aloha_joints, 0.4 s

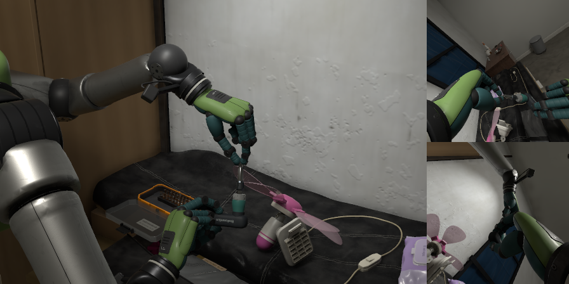R joints -6 51 -52 118 -109 -64 107, 421 -194 959, 99 -5 -13, 14 32 94, 19, tips 17 29 124, 23 63 126, 6 62 125, -10 41 57, -20 38 53. L joints 63 6 -62 98 55 -63 8, 482 -198 1067, 13 -26 -96, -31 91 -29, 0, tips 15 -40 124, 16 -55 125, 6 -44 67, -9 -40 60, -20 -38 54. Camera -257 -984 1590, 59 69 -41, 75 -66 -1
[1.095, 0.109, -1.085, 1.718, 0.953, -1.093, 0.141, 0.00, 0.015, -0.040, 0.124, 0.016, -0.055, 0.125, 0.006, -0.044, 0.067, -0.009, -0.040, 0.060, -0.020, -0.038, 0.054, -0.103, 0.890, -0.904, 2.061, -1.898, -1.117, 1.868, 0.19, 0.017, 0.029, 0.124, 0.023, 0.063, 0.126, 0.006, 0.062, 0.125, -0.010, 0.041, 0.057, -0.020, 0.038, 0.053]

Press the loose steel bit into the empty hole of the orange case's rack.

[1.105, 0.112, -1.077, 1.718, 0.965, -1.101, 0.137, 0.00, 0.015, -0.044, 0.123, 0.017, -0.051, 0.123, 0.006, -0.044, 0.067, -0.009, -0.040, 0.059, -0.020, -0.038, 0.054, -0.102, 0.890, -0.905, 2.061, -1.900, -1.117, 1.867, 0.04, 0.019, 0.055, 0.114, 0.022, 0.049, 0.121, 0.005, 0.050, 0.120, -0.010, 0.042, 0.057, -0.019, 0.038, 0.054]
